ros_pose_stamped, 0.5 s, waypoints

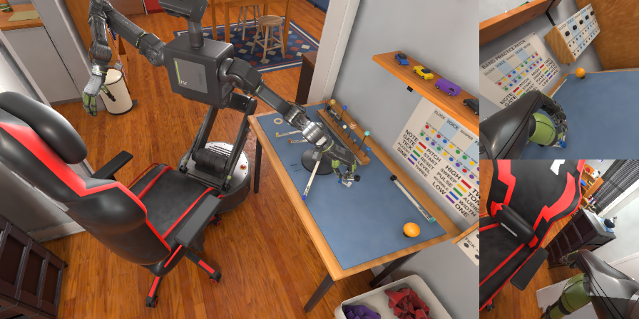R 380 -289 910, 0 0 -100, 100 0 0, 96, tips 15 -12 123, 21 106 124, 4 106 125, -13 107 122, -28 104 102. L 227 760 813, 3 26 -96, 18 -95 -25, 5, tips 16 -37 124, 23 -58 125, 6 -55 125, -10 -42 57, -22 -42 51. Base. Camera 971 679 1604, -60 -30 -74, -44 90 -1
right_pose: {position: {x: 0.3796, y: -0.2890, z: 0.9100}, orientation: {x: 0.707, y: 0.707, z: 0.001, w: 0.000}}
right_gripper: {position: 0.0960}
right_thumb: {thumb_x: 0.0149, thumb_y: -0.0121, thumb_z: 0.1231}
right_index: {index_x: 0.0211, index_y: 0.1057, index_z: 0.1242}
right_middle: {middle_x: 0.0039, middle_y: 0.1063, middle_z: 0.1253}
right_ring: {ring_x: -0.0125, ring_y: 0.1067, ring_z: 0.1216}
right_little: {little_x: -0.0281, little_y: 0.1044, little_z: 0.1022}
left_pose: {position: {x: 0.2266, y: 0.7603, z: 0.8126}, orientation: {x: -0.987, y: -0.089, z: -0.026, w: 0.130}}
left_gripper: {position: 0.0046}
left_thumb: {thumb_x: 0.0157, thumb_y: -0.0368, thumb_z: 0.1239}
left_index: {index_x: 0.0233, index_y: -0.0575, index_z: 0.1248}
left_middle: {middle_x: 0.0060, middle_y: -0.0552, middle_z: 0.1249}
left_ring: {ring_x: -0.0103, ring_y: -0.0417, ring_z: 0.0566}
left_little: {little_x: -0.0219, little_y: -0.0421, little_z: 0.0511}
base: {forward: 0.0000, left: 0.0000, turn_left: 0.000}

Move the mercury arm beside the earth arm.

right_pose: {position: {x: 0.3798, y: -0.2895, z: 0.9102}, orientation: {x: 0.707, y: 0.707, z: 0.001, w: 0.001}}
right_thumb: {thumb_x: 0.0149, thumb_y: -0.0120, thumb_z: 0.1231}
left_pose: {position: {x: 0.2255, y: 0.6932, z: 0.7583}, orientation: {x: -0.986, y: -0.109, z: -0.020, w: 0.127}}
left_gripper: {position: 0.0000}
left_thumb: {thumb_x: 0.0168, thumb_y: -0.0521, thumb_z: 0.1186}
left_index: {index_x: 0.0222, index_y: -0.0498, index_z: 0.1220}
left_middle: {middle_x: 0.0057, middle_y: -0.0483, middle_z: 0.1218}
left_ring: {ring_x: -0.0106, ring_y: -0.0417, ring_z: 0.0568}
left_little: {little_x: -0.0214, little_y: -0.0414, little_z: 0.0512}
